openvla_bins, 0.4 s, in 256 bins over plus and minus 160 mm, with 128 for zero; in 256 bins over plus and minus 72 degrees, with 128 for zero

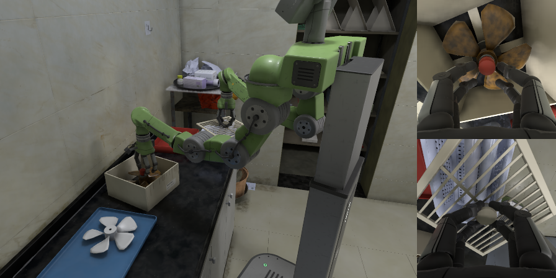R 93 -80 1534, 0 90 43, 100 4 -9, 6, tips 20 -10 145, 18 12 145, -18 8 145, -18 -10 145. L -280 137 1296, -1 90 43, -66 -33 68, 37, tips 18 27 147, 18 -26 147, -18 -26 147, -18 26 147. Base. Camera 788, 0 -90 -43

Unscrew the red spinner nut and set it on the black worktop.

128 128 128 128 128 128 0 128 128 128 128 128 128 128 128 128 128 127 128 130 133 117 127 208 166 74 128 128 128 128 128 128 128 128 128 128 128 128 128 128 128
